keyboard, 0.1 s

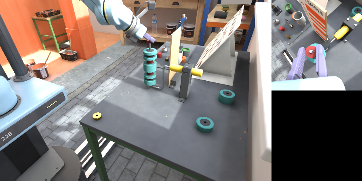R 47 219 644, 69 63 36, 46 0 -89, 25. Camera 452, -3 58 81, 100 5 0

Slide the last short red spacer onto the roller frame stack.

> f10 x25
